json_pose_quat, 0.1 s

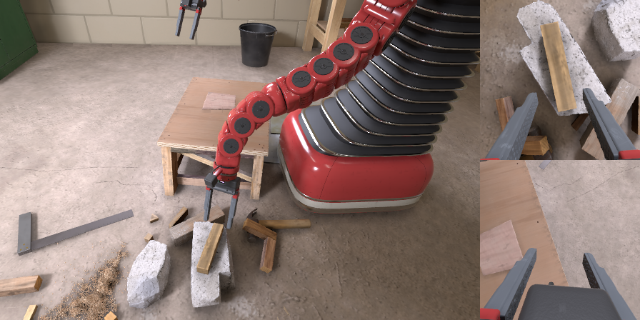R 658 -351 482, 28 40 -87, 82 -57 0, 62. L 546 361 183, 15 32 -93, 90 -43 -1, 60. Camera 559 870 823, -10 -77 -63, -99 9 5
{"right": {"position": [0.658, -0.351, 0.482], "rotation": [0.116, -0.858, -0.449, -0.222], "gripper": 0.062}, "left": {"position": [0.546, 0.361, 0.183], "rotation": [0.100, -0.833, -0.523, -0.150], "gripper": 0.060}}

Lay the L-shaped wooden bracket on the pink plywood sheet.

{"left": {"position": [0.522, 0.356, 0.177], "rotation": [0.067, -0.900, -0.410, -0.132]}}
